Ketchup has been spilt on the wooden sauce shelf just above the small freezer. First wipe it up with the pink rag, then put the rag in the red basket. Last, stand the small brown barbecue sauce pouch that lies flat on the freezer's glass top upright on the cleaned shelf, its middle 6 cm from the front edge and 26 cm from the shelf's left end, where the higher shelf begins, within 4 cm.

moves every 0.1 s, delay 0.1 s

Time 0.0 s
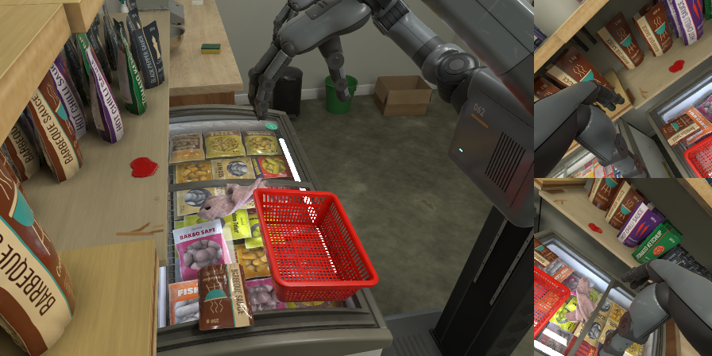C538 R522574483500600500402500482096t517487622i529606624m506607625r482607621e589577545 L511557372500600500598500519096t517513622i529394623m506393625r482393621e596557328

hold
R497505499
R493514497
R488524496500499501500
R483533495499498502500
R480539493499498502500
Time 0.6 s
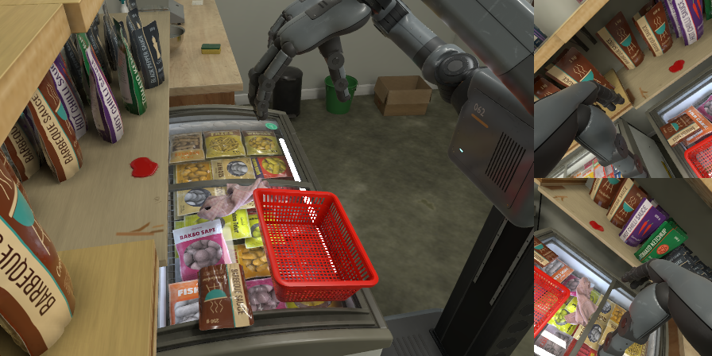C538 R518582482499600500402499481096t517487622i529606623m506607625r482607621e589579546 L511557372500600500598500519096t517513622i529394623m506393625r482393621e596557328

R479542492499498502500
R478544491499498502500
R477544492499498502500
R477544492499498502500
R477544492499498503500
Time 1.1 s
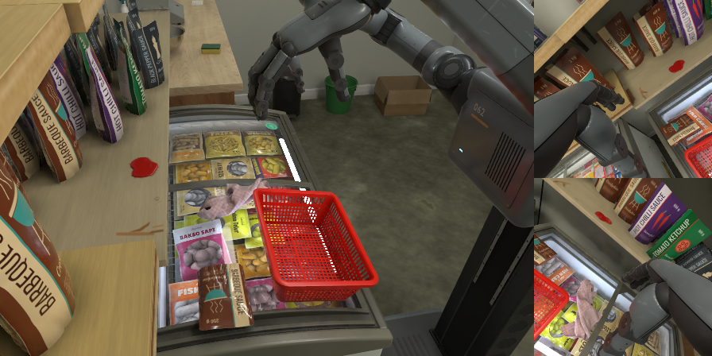C538 R505605478496600499403496477096t517487622i529606623m506607625r482607621e588586547 L511557372500600500598500519096t517513622i529394623m506393625r482393621e596557328

R478544492
R478545492499498502500
R477543492499498503500
R477544492500498503500
R478544492500498502500
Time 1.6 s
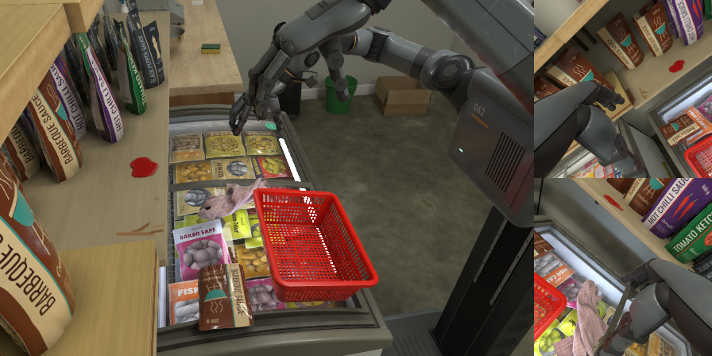C538 R492630473492600497404491473096t517487622i529606623m506607625r482607621e582597544 L511557372500600500598500519096t517513622i529394623m506393625r482393621e596557328

R480543493499499502500
R481543494499499502500
R483542494500499502500
R486542495500499502500
R490542497
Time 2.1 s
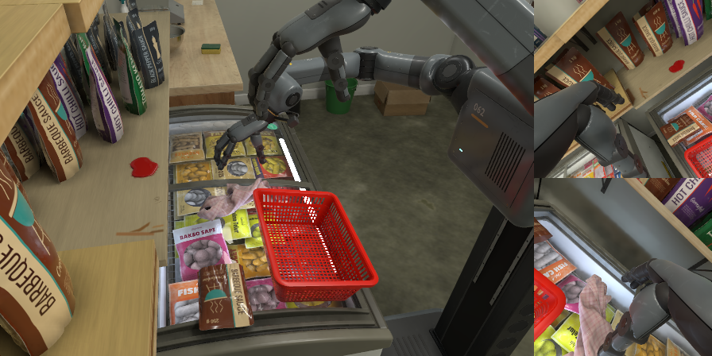C538 R482654469489599497405489471096t517487622i529606623m506607625r482607621e576610539 L511557372500600500598500519096t517513622i529394623m506393625r482393621e596557328

R493542498
R494539498
R496532498
R498524499e501514495
R499514500
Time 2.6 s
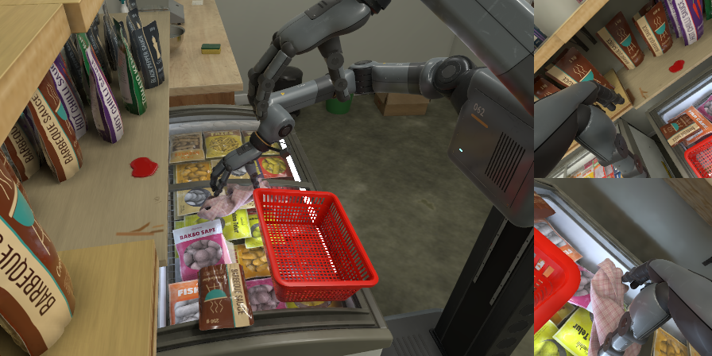C538 R478674468489599496405488470096t517487622i529606623m506607625r482607621e574619535 L511557372500600500598500519096t517513622i529394623m506393625r482393621e596557328

hold
hold
hold
hold
hold
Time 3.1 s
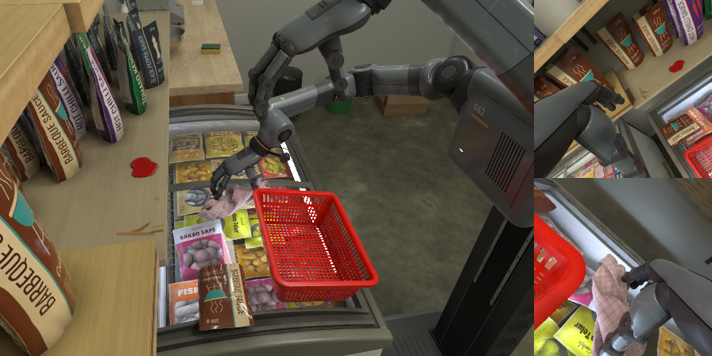C538 R478677468489599496405488470096t517487622i529606623m506607625r482607621e574622534 L511557372500600500598500519096t517513622i529394623m506393625r482393621e596557328

R500500500
R500502500
R499505500
R499506500
R499506499
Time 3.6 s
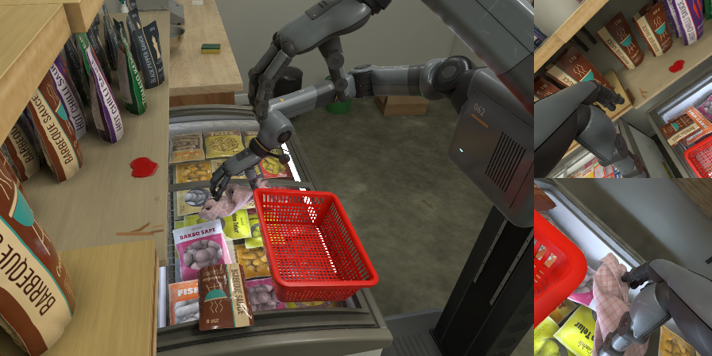C538 R478678468489599497405488470096t517487622i529606623m506607625r482607621e574622534 L511557372500600500598500519096t517513622i529394623m506393625r482393621e596557328

R500506499
R500505500
R500505500
R499505499
R499506499
